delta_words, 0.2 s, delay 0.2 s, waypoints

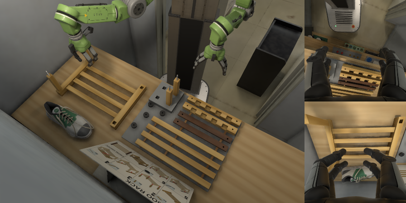R -349 797 689, -1 100 1, 84 1 -54, 42, tips 18 -29 146, 18 29 147, -18 29 147, -18 -28 146. L 253 885 689, 0 100 -1, 96 0 -29, 126, tips 18 74 147, 18 -74 147, -18 -74 147, -18 74 147. Base. Camera 1024, -4 87 49, 100 4 0

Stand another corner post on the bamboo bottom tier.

R right 40 down 2 near 37 cw 1 tipright 1 open 1t500500500i500501500m500500500r500500500 L left 1 tipaway 0 B499500500
